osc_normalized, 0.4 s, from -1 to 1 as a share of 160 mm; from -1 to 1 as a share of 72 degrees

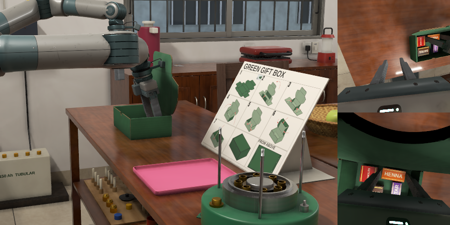R 694 -20 31, 26 1 -97, 3 -100 0, 90. L 633 265 162, 1 -17 -99, 3 -98 17, 44. Camera 175 -1673 439, 32 93 -21, 95 -32 0

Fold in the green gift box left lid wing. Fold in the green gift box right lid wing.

[-0.010, -0.002, 0.120, 0.000, 0.000, 0.000, -0.41, 0.000, 0.000, 0.000, 0.000, 0.000, 0.000, 0.31]
